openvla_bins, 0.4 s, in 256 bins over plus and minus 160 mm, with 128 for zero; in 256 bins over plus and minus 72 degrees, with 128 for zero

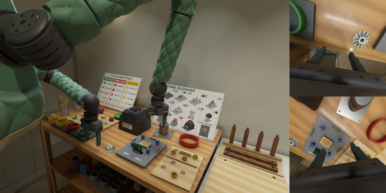R 60 157 886, -3 96 28, 96 -5 27, 78. L -269 230 869, -3 96 28, 84 17 -51, 74. Base. Camera 524, 3 -96 -28

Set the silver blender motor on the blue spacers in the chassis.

158 101 182 128 160 138 180 129 128 126 128 128 128 172 128 128 128
